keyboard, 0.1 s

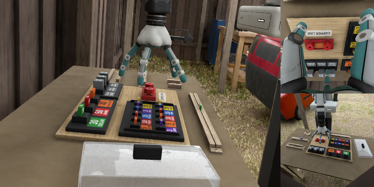R 50 206 980, 0 100 0, -84 0 -54, 158, tips 0 -90 146, 109 -35 132, 53 72 147, -52 72 147, -109 -35 132. Base. Camera 1153, 2 26 96, 100 -8 0

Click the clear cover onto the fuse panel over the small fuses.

> thumb 0 5 1 middle -1 -1 0 ring 0 -1 0
